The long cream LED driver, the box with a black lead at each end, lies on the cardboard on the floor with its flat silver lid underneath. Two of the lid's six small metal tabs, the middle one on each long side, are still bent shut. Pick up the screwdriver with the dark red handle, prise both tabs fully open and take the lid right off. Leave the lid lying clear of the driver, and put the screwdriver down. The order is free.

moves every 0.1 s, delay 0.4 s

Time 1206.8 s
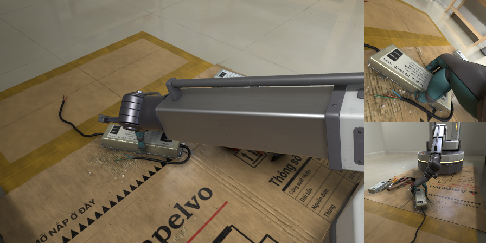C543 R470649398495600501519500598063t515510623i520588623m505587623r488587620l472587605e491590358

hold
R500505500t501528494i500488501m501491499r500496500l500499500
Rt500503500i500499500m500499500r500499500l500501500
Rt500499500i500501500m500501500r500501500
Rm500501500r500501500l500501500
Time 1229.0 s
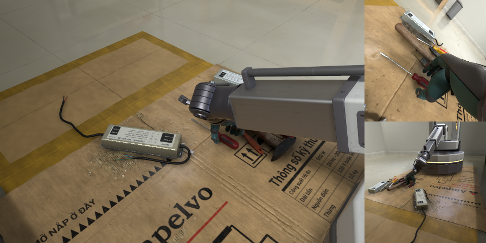C543 R527651403501600500570500571046t515517622i521578623m504578623r488578619l473580607e527590366

hold
hold
hold
hold
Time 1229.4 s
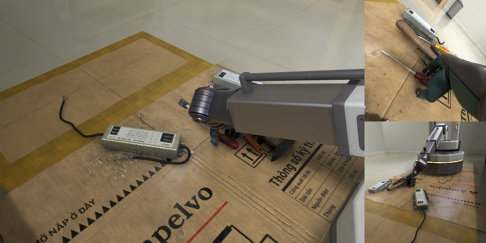C543 R527653403501600500570500571046t515517622i521578623m504578623r488578619l473580607e527592366

hold
R500499500
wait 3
Rt500505500i500496500m500497500r500497500l500497501
Rt500506500i500495500m500495500r500495500l500495501
Rt500506500i500495500
Rt500505500i500495500m500495500r500495500l500495501
Rt500504500i500495500m500495500r500495500l500495500
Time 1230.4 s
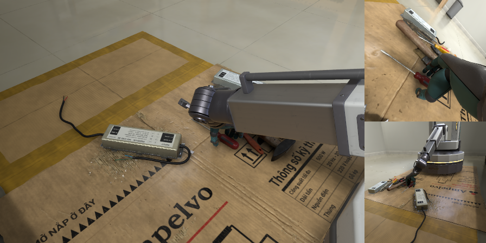C543 R527653403501600500570500571045t515518622i521577623m504577623r488578619l473580607e527592366

Rt500504500i500495500m500495500r500495500
Rt500505500i500495500m500495500r500495500l500496500
Rt500505500i500495500m500495500r500495500l500495500
Rt500505500i500495500m500495500r500495500l500494500
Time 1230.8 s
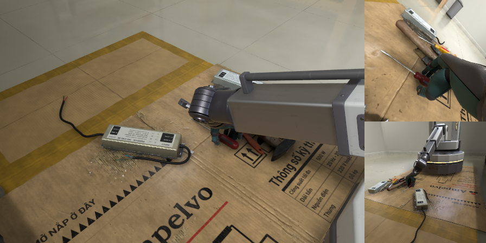C543 R527653403501600500570500571031t515525622i521571623m504571623r488571619l473573608e527592366

Rt500505499i500494499m500495500r500495500
Rt499501500i500494499m500495500r500495500l500495500
Rt500507497i500497499m500499499r500495500l500495500
Rt501517494i499494499m500498499
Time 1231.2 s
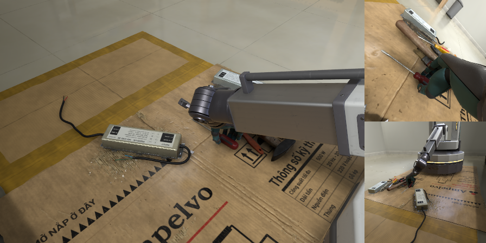C543 R527653403501600500570500571021t516530622i521565623m504565623r488565619l473567608e527592366

Rt503526489i499490497m500496497r500497499
Rt502525490i499487497m501494498r500496499
Ri500485496m501493497l500499500
Rt500522491
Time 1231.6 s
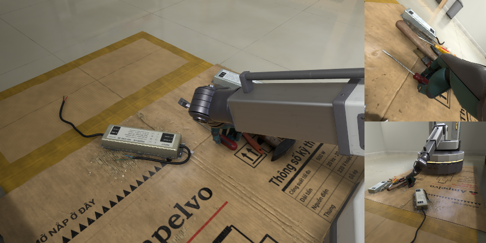C543 R527653403500600500570500571018t516530622i521563623m504563623r487561620l473561608e527592366

Rr501495498
hold
hold
hold
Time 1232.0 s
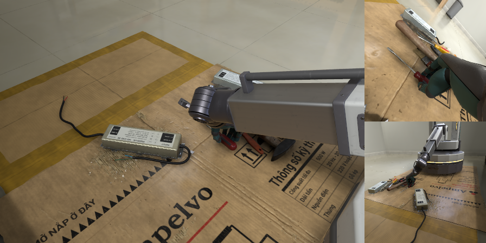C543 R527653403500600500570500571016t517532622i522564623m504563623r487560620l473560608e527592366

R500502500
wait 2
R500495500
R500487500
R501482500
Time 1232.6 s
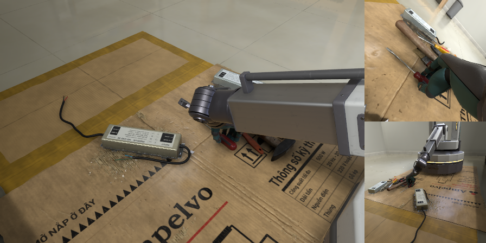C543 R527653403500600500570500571016t517532622i522563623m504563622r488560619l473560608e527592366

R501481501
R500481501
R500482500
R501483500
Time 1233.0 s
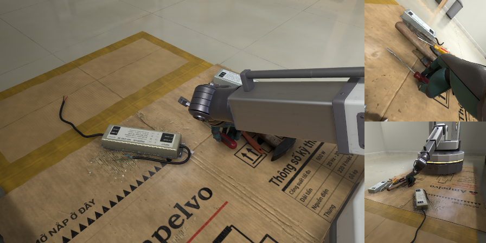C543 R527649403501600500570500571016t517532622i522563623m504563622r488560619l473560608e527588366

R501485500
R500491500
hold
hold
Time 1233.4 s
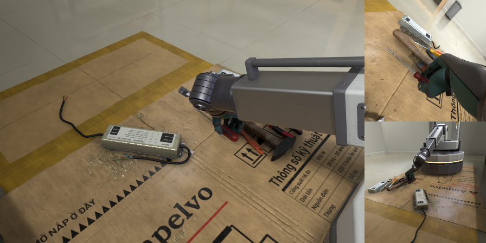C543 R527642403501600500570500571016t517532622i522563623m504563622r488560619l473560608e528581366

hold
Rt499522491m500494498
hold
hold
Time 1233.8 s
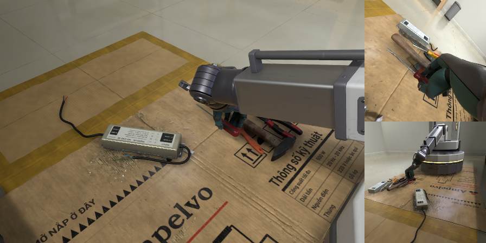C543 R527638403501600500570500571016t517532622i522563623m504563623r488560619l473560608e528579365

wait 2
R501500495499497501500
R502500489499492503500
R503500484499488504500
R503501481499486504500
R503501481499486504500
R502501481499486505500
R501501482498485505500
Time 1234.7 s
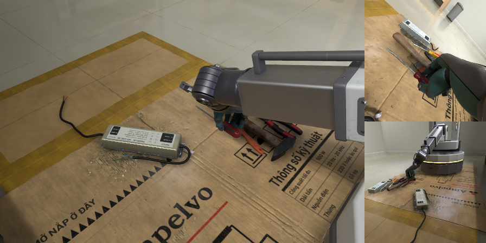C543 R528638400498600499565502576016t517532622i522563623m504563623r488560619l473560608e532578361

R499501483498485504500
R497499483497486501500
R495497483496486499500t498522491
R493493484495487495500
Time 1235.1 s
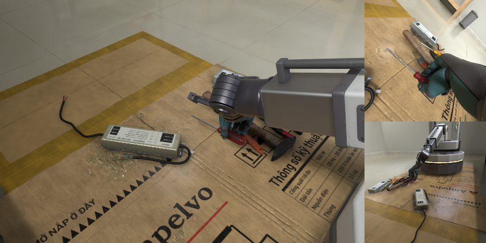C543 R528639392492600497548507588016t517532622i522563623m504563623r488560619l473560608e541577352

R491491485495489492500
R489490487494490490500
R487489488494491489500
R486490489494491488500
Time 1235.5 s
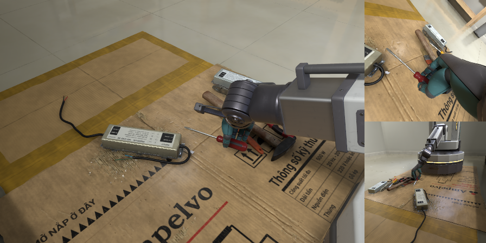C543 R527638385493599490529511595016t516532622i522563623m504563623r488560619l473560608e543575347

R486492490494492488500
R486497494495493490500
R487502499496495491500
R488507504496497492500
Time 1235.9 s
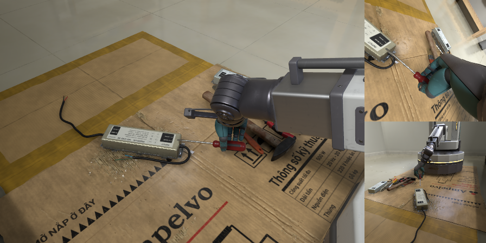C543 R523634379510598483517516597016t516532622i522563623m504563623r488560619l473560608e534571346

R490509506497498494500
R491509506498498495500
R493508506499498496500
R495507506499499497500
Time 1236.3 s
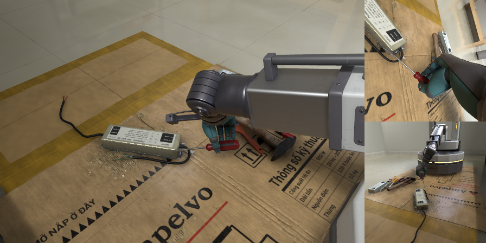C543 R518633377526594478511520597016t516532622i522563623m504563623r488560619l473560608e524572348

R498506505
R499504503
hold
hold
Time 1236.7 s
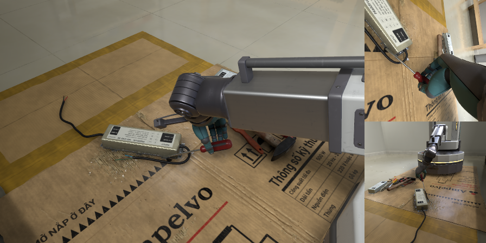C543 R515636379533591476510522597016t516532622i522563623m504563623r488560619l473560608e518575352

hold
hold
hold
R500499500
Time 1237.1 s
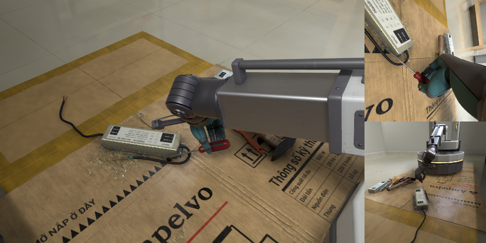C543 R514638380534591476510522597016t516532622i522563623m504563623r488560619l473560608e518576353

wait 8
R498498499501501498500
R497496498503501496500
R496495497503501495500
R496495497503501495500
R495495497503501495500
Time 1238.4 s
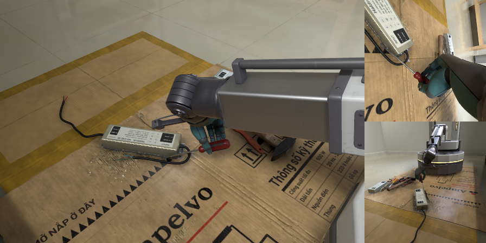C543 R514637380534591476510522597016t516532622i522563623m504563623r488560619l473560608e517576352

R495496497503501495500
R495496497502501494500
R495496496502501494500
R495496497503501495500t498521492i498485496r501494498
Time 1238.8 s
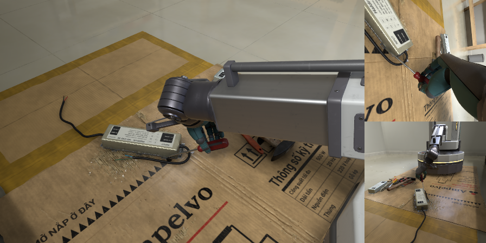C543 R513635379540589479513517598016t516532622i522563623m504563623r488560619l473560608e512576350

R496496497503502495500
R496497498502501495500
R497498500501501496500
R498499502t499524491i500488497
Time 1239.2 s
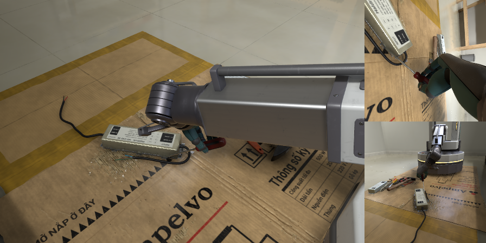C543 R511633378547587482515512598016t516532622i522563623m504563623r488560619l473560608e507577348

R498499504500501499500
hold
hold
hold
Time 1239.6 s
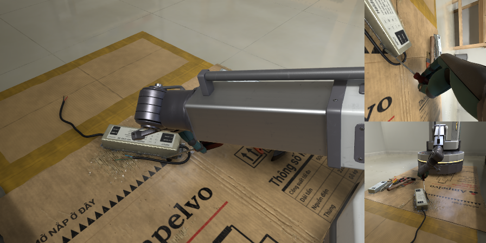C543 R510632377551584484518508598017t515531622i520562623m504562622r488560619l473560608e503578347

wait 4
Rt500524490m500496499
hold
R501502500
R501503500500500501500
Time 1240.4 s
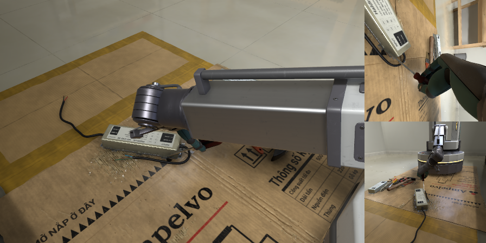C543 R509632378552584483518508598017t515531622i521562623m504562623r488560619l473560608e502578348

R501503500501500502500
R500502500
R500503500500500502500
hold
R500502500500500502500
R500502500
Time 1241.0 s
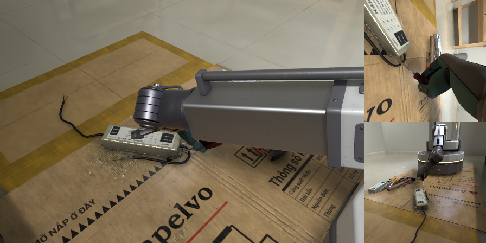C543 R510633378551585484518508598017t515531622i521562623m504562623r488560619l473560608e503578348

R500503500501501501500
R499503500501501501500
R499503500501500502500
hold
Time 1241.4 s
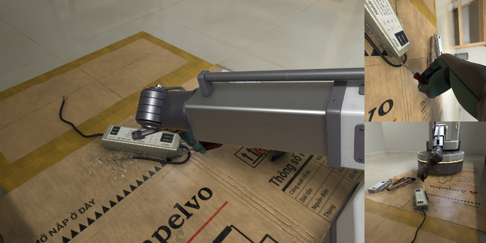C543 R509634378548586484518508598017t515531622i521562623m504562623r488560619l473560608e504579347

Rt501524490r500495498
hold
hold
hold
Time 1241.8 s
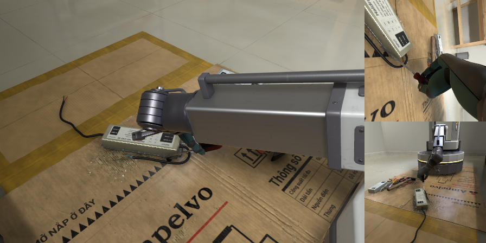C543 R509635378547587485519507598017t515531622i521562623m504562623r488560619l473560608e505579347

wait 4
R502503499501501503500
R503505498502501505500
R504506498502501506500
R503506499502500506500
R503506499502500506500
R503505498502501505500
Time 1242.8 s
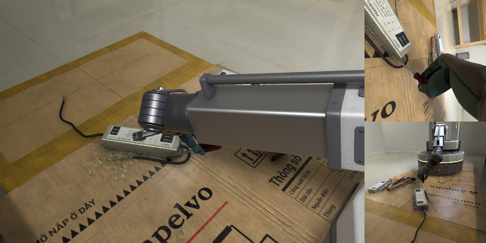C543 R510636378544588485519506598016t515531622i521562623m504562623r487560619l473560608e507580346

R502503499502501503500
R500501500501500502500
hold
hold
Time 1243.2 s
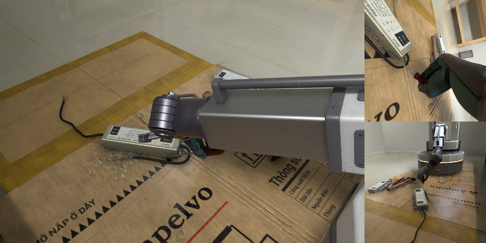C543 R511639377537592488519505598016t515531622i521562623m504562623r487560619l473560608e511581344

hold
hold
hold
hold
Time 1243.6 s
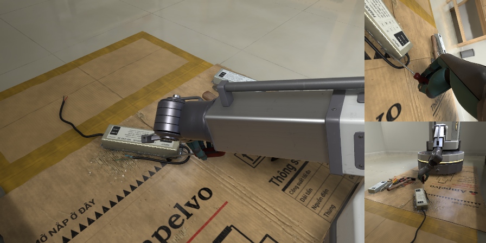C543 R511639377535593489519504598017t515531622i521562623m504562623r487560619l473560608e512581344

hold
hold
R501502500500500502500t502524490r501496498
R502504499501500503500
hold
hold
Rr500497499
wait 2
R501502500500500502500
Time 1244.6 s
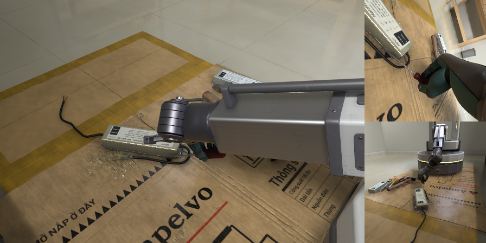C543 R511640377532594490519504598016t515531622i520562623m504562623r488560619l473560608e514581343

R502504500501500504500
hold
R501502500
hold
R500501500
hold
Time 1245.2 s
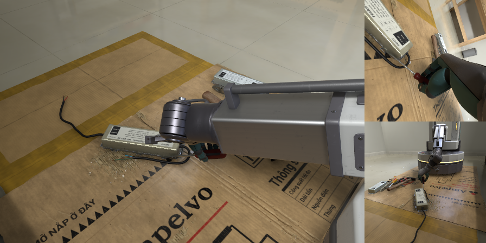C543 R512641377529595491519503598016t515531622i520562623m504562623r487560619l473560608e516582342

hold
R501503500500500502500
R502504500501500503500
hold
Rt503524490m500495498
hold
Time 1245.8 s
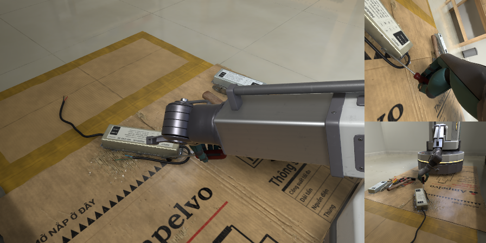C543 R512641377529595491519503598016t515531622i520562623m504562623r487560619l473560608e516582342

hold
R499499500499500498500
R497496500498500495500
R496494501497501493500
R495493502497501492500
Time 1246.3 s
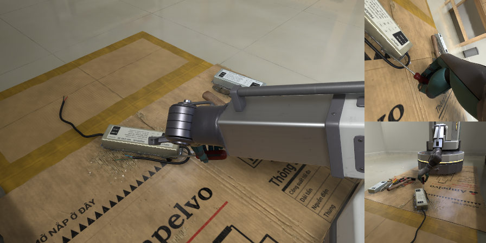C543 R512642377527596492519503598016t515531622i520562623m503562623r487560619l473560608e517582342

R495493502497500492500
R495494501497500493500
R495494501498500493500
R495493502498500493500
